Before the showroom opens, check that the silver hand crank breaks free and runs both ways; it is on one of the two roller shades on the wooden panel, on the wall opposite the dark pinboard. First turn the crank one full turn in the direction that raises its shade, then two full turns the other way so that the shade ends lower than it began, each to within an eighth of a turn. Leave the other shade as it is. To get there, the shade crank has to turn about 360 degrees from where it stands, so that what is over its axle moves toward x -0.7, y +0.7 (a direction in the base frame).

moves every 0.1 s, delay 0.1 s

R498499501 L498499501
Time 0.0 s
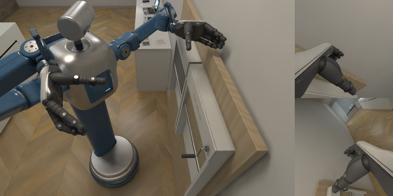C548 R458599335596520479475523406136t521485675i530648677m506649678r482650673l460647646e328615309 L567603426524514404403509477136t521515675i530352677m506351678r482350673l460353646e537633581

Rt510505502i500505498m500501500
Rt552537501i502521490m500513498r500506498l500501499
Rt582581481i505540476m500532493r498517494l496506496
Rt572616452i507548465m500549483r495541479l491514490
Rt516624433i506535472m501552471r494541476l485526478
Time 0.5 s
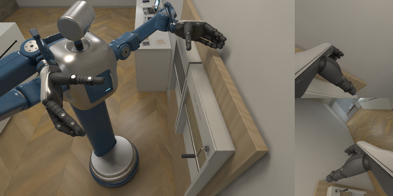C548 R458599335596520479475523406125t572518676i532665670m506663676r482656671l460646646e328615309 L567603426524514404403509477136t521515675i530352677m506351678r482350673l460353646e537633581

Rt476589446i503518484m501535475r495534475l487524478
Rt472543474i502508492m501513488r498513489l492514486
Rt486511495i501496502m500498502l496506493
Rt501490511i497432526m500461525r501482514l499498501
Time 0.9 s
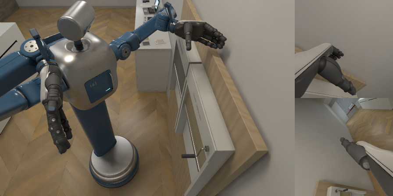C548 R458599335596520479475523406042t586643608i537698645m506715648r476701643l446669628e328615309 L567603426524514404403509477136t521515675i530352677m506351678r482350673l460353646e537633581

Rt496475524i493373499m500383520r504416528l503465519
Rt481461531i492377446m501351463r509362487l516405508
Rt468462524i495429425m501390421r509377429l523389461
Rt471473515m501457428r506436419l518423433
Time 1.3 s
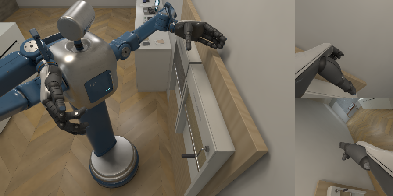C548 R458599335596520480475523406000t579621631i531575645m507598669r480616670l452628649e328615309 L567603426524514404403509477136t521515675i530352677m506351678r482350673l460353646e537633581

Rt482485506i500499486l509477443
Rt494493504i500501493m500500490r500500489l504500479
Rt499497501m500501493r500502492l501501493
Rt500498501r500502494l501502496
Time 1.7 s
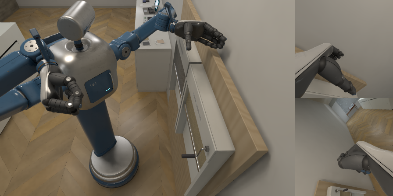C548 R458599335596520479475523406000t549594645i529559595m507556596r486552589l468552581e328615309 L567603426524514404403509477136t521515675i530352677m506351678r482350673l460353646e537633581

R500501500t499499499i500500498
R504503500500500502500i500500499l500501498
R508505499499499503500
R512507498499499505500
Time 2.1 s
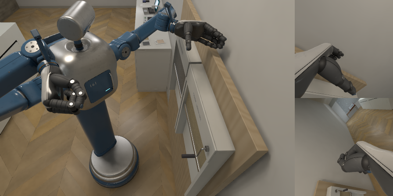C548 R459601335595522479475523406000t549592645i529559590m507557591r486554583l469553578e330614308 L567603426524514404403509477136t521515675i530352677m506351678r482350673l460353646e537632581

R515510498499499506500t500501499
R519512498499499507500e519492498
R522516498499499508500e521491498
R524518498498499509500e526490498
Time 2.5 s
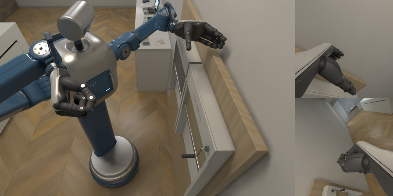C548 R466605334594529481474519405000t549592645i529559590m507557591r486554583l469553577e335612307 L567603426524514404403509477136t521515675i530352677m506351678r482350673l460353646e537632581

R526522497498499511500e529491497
R529525497497499512500e532490498
R531529497497499512500e535492498
R532532498497498513500e538494498
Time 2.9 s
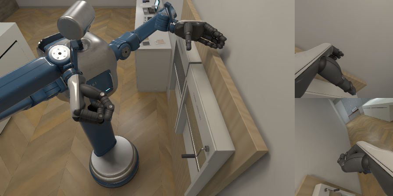C548 R477615332588543481474512404000t550592645i529560590m507557591r486554583l469553577e346608307 L567603426524514404403509477136t521515675i530352677m506351678r482350673l460353646e537632581

R532535497496498515500e540494499
R532538497495498515500e542493501
R532541498495498515500e544494502
R531543498495498516500e546496503
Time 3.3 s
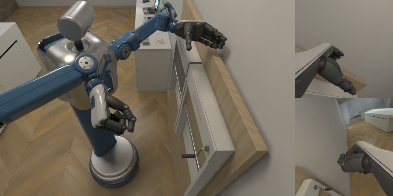C548 R491631331578559481475502403000t550592645i529560590m507557591r486554583l469553577e362605306 L567603426524515404403509477136t521515675i530352677m506351678r482350673l460353646e537632581

R530546498494497517500e547498505
R528548498493497517500e547499506
R526548498492497516500e547500508
R523549498492497516500e547502509
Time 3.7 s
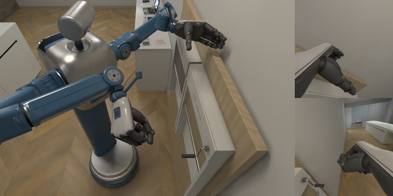C548 R504651329562575478480488403000t550592645i529560590m507557591r486554583l469553577e381603308 L567603426525514404403509477136t521515675i530352677m506351678r482350673l460353646e537633581

R521549498492497516500e547504510
R519548498492497516500e547504512
R517547498491497516500e546506513
R515544498491497515500e543507514
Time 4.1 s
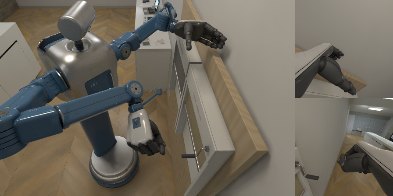C548 R515675328541586470490472405000t550592645i529560590m507557591r486554583l469553577e404604314 L567603426525515404403509477136t521515675i530352677m506351678r482350673l460353646e537632581

R512542499491496514500e541508515
R510539498491496513500e539508516
R509537498491496513500e537509516
R508533498492497512500e535510516
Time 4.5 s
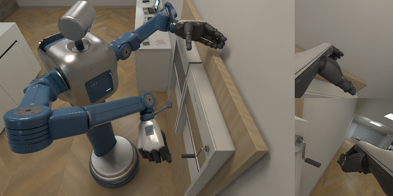C548 R519691326526589462501460408000t550592645i529560590m507557591r486554583l469553577e416606318 L568603426524514404403509477136t521515675i530352677m506351678r482350673l460353646e537632581

R506530498492497511500e532510515
R505526498492497510500e529510515
R504524499493497509500e526510514
R504520499493497507500e523509513
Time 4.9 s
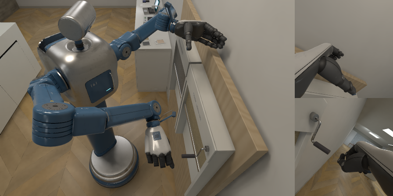C548 R522704325513587452513451414000t550592645i529560590m507557591r486554583l469553577e429610325 L567603426524515404403509477136t521515675i530352677m506351678r482350673l460353646e537632581

R503516498494497506500e520508512
R501513499495497506500
R500510499496498505500
R500507500497499503500
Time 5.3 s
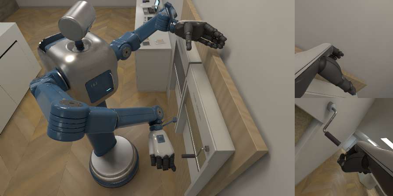C548 R524712324506584445522446419000t550592645i529560590m507557591r486554583l469553577e437612329 L567603426524514404403509477136t521515675i530352677m506351678r482350673l460353646e537632581

R500505500498499502500
R499503500
hold
hold
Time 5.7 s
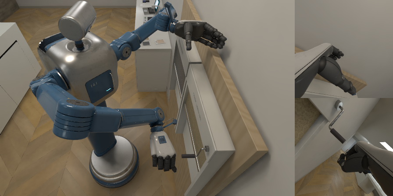C548 R525715323503582443525444421000t550592645i529560590m507557591r486554583l469553577e440614331 L567603426524514404403509477136t521515675i530352677m506351678r482350673l460353646e537632581

hold
hold
hold
R496498500
hold
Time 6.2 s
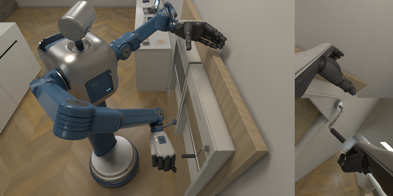C548 R525715323503582443525444421000t550592645i529560590m507557591r486554583l469553577e439614331 L567603426524514404403509477136t521515675i530352677m506351678r482350673l460353646e537632581

R497498500
hold
hold
R504499501
R510498502
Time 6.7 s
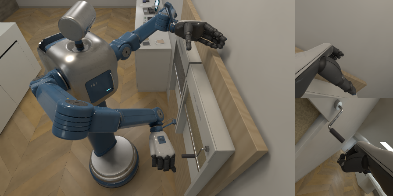C548 R525714323503582443525444421000t550592645i529560590m507557591r486554583l469553577e440613331 L567603426524514404403509477136t521515675i530352677m506351678r482350673l460353646e537632581

R516498502
R521498501
R523499501
R522499500
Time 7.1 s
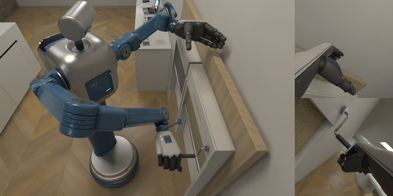C548 R532714324503582443525444421000t550592645i529560590m507557591r486554583l469553577e443615334 L567603426524514404403509477136t521515675i530352677m506351678r482350673l460353646e537632581

R520499500
R519499501
R517499501e511515504
R514498501e508521498
